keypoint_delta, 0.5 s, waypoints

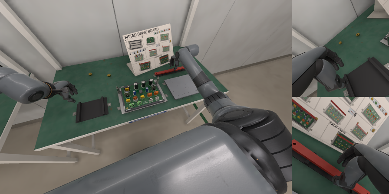R 228 533 660, 0 100 0, -31 0 95, 37, tips 17 20 123, 26 73 125, 6 74 124, -13 40 67. L -387 429 291, 0 100 0, 31 1 -95, 35, tips 17 -21 124, 26 -72 125, 6 -72 125, -13 -40 66. Base. Head -21 56. Camera 579, 0 83 56, 100 0 0

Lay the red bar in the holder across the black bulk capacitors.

R503527506498501504500501495t500501500i500500500m500500500r500500500 L500500500t500499500i500501500m500501500r500500500 B500500500 E500500
